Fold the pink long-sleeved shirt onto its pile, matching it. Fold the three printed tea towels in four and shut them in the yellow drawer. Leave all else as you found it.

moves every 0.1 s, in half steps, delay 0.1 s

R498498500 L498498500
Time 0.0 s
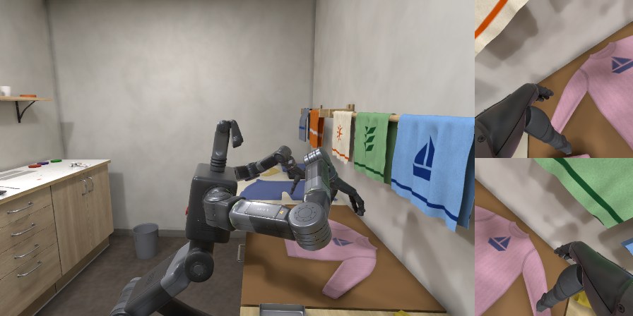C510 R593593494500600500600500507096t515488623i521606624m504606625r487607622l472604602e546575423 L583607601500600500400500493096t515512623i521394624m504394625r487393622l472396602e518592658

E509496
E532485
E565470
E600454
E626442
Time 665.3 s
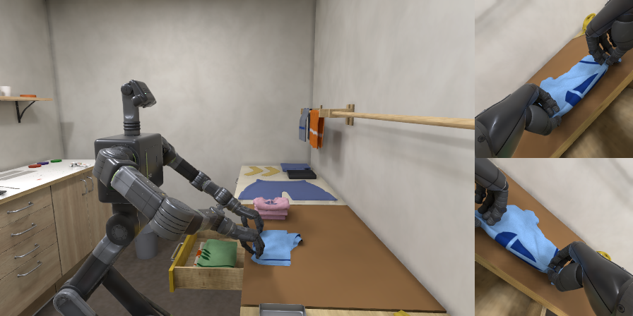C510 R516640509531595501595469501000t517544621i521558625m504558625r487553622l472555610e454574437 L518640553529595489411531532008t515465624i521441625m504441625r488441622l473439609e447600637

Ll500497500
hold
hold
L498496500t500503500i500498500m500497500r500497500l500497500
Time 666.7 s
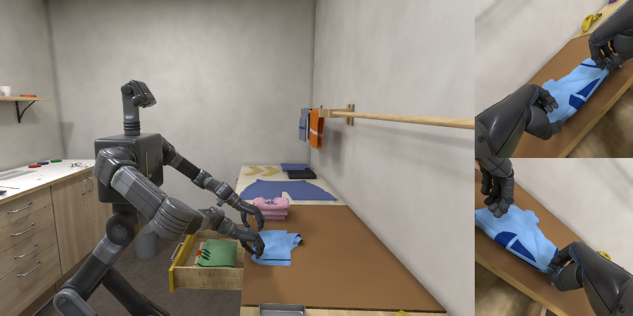C510 R516640509531595501595469501000t517544621i521558625m504558625r487553622l472555610e454575437 L518634553525596490410527534026t515473624i521432625m504433625r488432622l473431609e450596638

L502476504505514508500
L507482508504520506500t500502500i500498500m500498500r500498500l500498500
L511486511504524506500
L517486513504524506500t500502500i500498500m500498500r500498500l500498500
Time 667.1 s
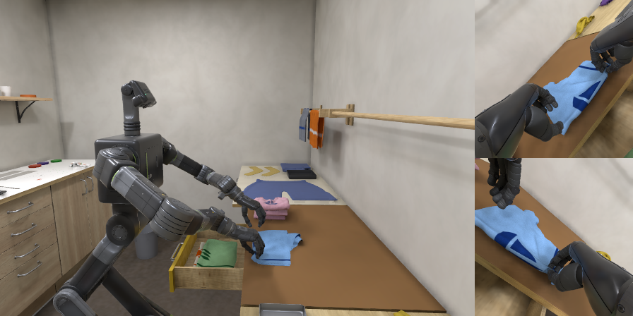C510 R516640509531595501595469501000t517544621i521558625m504558625r487553622l472555610e454575437 L519630554520598491412522542030t515476624i521430625m504431625r488429622l473428609e453591640

L523486516504524506500
L527488518504524506500t500502500i500498500m500498500r500498500l500498500
L534488524504524506500
L540488525504524506500t500502500i500498500m500498500r500498500l499498500
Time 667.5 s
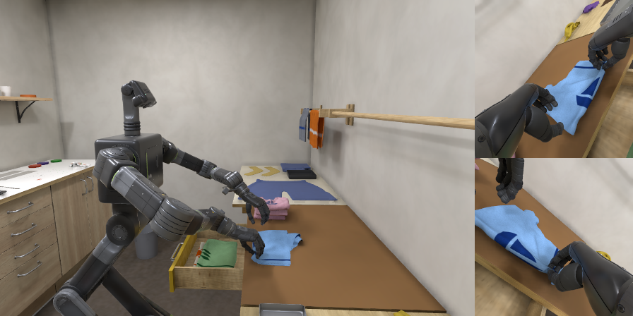C510 R516640509531595501595469501000t517544621i521558625m504558625r487553622l472555610e454575437 L522628557515599492419517556034t515478624i521428625m504429625r488427622l473426609e456584643

L544488527504524506500
L548490529504524506500t501502500i500498500m500498500r500498500l500498500
L552490531504524504500i500499500
L554492532504524504500t500503500i500498500m500498500r500498499l500498500
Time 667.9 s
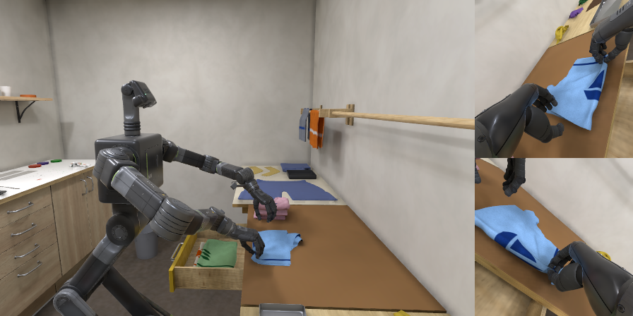C510 R516640509531595501595469501000t517544621i521558625m504558625r487553622l472555610e454575437 L531626562510599493428512569038t515480624i521426625m504427625r488425622l472424609e460577644

L558492534504524506500
L563494538504524506500i500498500m500498500r500498500l500498500
L567494538504524506500
L554496532504520504500
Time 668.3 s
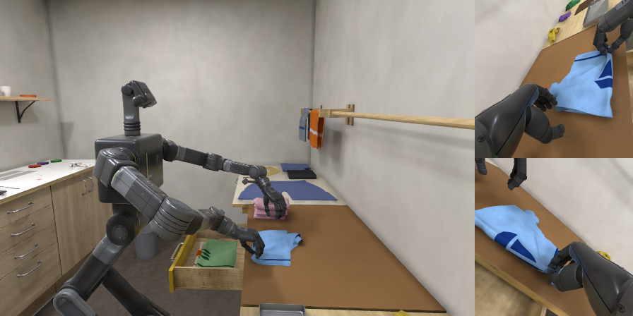C510 R516640509531595501595469501000t517544621i521558625m504558625r487553622l472555610e454575437 L542625569505600494440507579043t515482624i521424625m504424625r488423621l473422609e465573639

L531496518502512502500
hold
hold
R498498500
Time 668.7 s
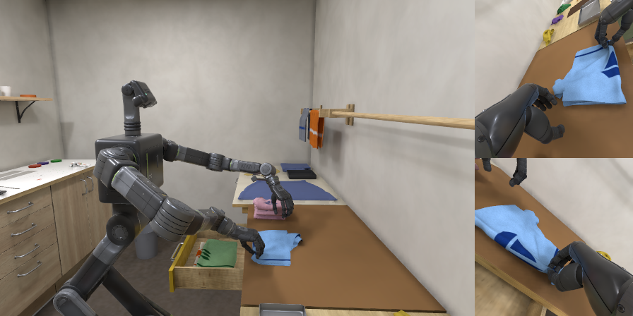C510 R516640509531595501595469501000t517544621i521558625m504558625r487553622l472555610e454575437 L550625573502600495447505585044t515482624i521423625m504424625r488422622l473421609e469573632

hold
R500498502 B500500499
R500498506500498500500 B500500497
R503498510 B500500495
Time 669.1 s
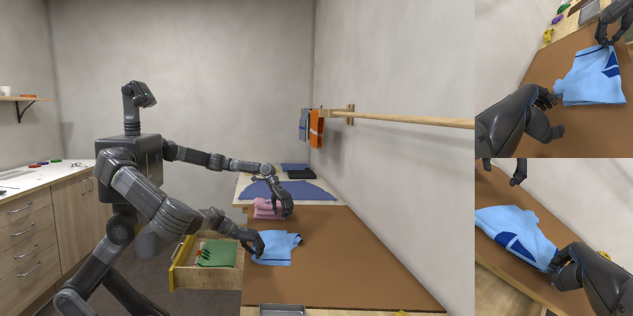C510 R516640509531595501595469501000t517544621i521558625m504558625r487553622l472555610e454575437 L549625573502600495447505585044t515482624i521423625m504424625r488422622l473421609e469573632

R503498512500496500500 B499500493
R505498516 B499500491
R506498520500496500500 B499500488
R506498526500494498500 B499500487
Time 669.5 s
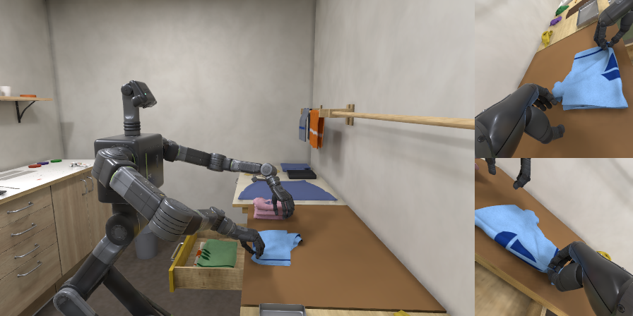C510 R516640509531595500595469501000t517544621i521558625m504558625r487553622l472555610e453575437 L550625570502600495449505586044t515482624i521423625m504424625r488422622l473421609e471573631

R507498529500492500500e516496521 B499499485
R509498531500492500500 B499499483
R510496533500492500500 B499500481
R511500535500492500500 B498500480
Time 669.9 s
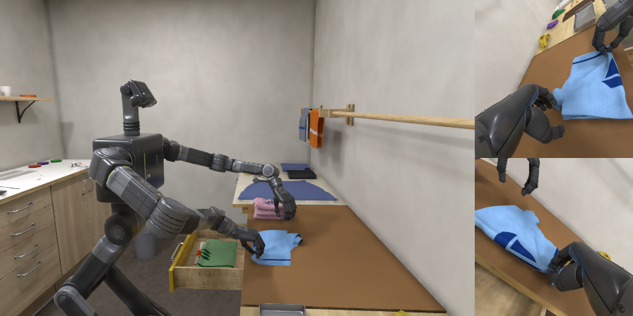C510 R516640509531595500595469501000t517544621i521558625m504558625r487553622l472555610e451575438 L551625562502600495453505588044t515482624i521423625m504424625r488422622l473421609e474572627

R510496541500490500500 B498500479
R511496543500490500500 B498500478
R512496545500490498500e522498531 B498500476
R515498546500490498500e524496532 B498499475
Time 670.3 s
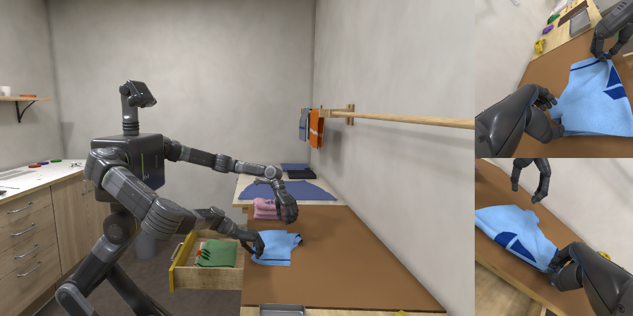C510 R516640509530595500595470501000t517544621i521558625m504558625r487553622l472555610e447575440 L551625553502600495459505591044t515482624i521423625m504424625r488422622l473421609e478572622

R514498546502490500500 B498499475
R513498546502488500500 B498500476
R513498546500488500500 B498500475
R513498548500488500500 B498500475
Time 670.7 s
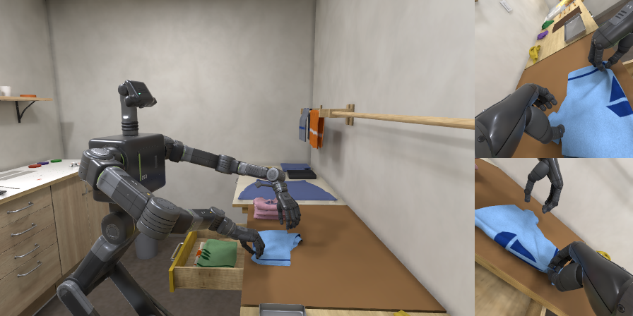C510 R516641509531595501595469501000t517544621i521558625m504558625r487553622l472555610e442576442 L550625540501600495466505594044t515482624i521423625m504424625r488422622l473421609e484572614

R515498546500490500500 B498499475
R513496544500490500500e522498531 B498499476
R512496542500490500500e523496532 B498500477
R512496542499490498500e521496529 B498500477
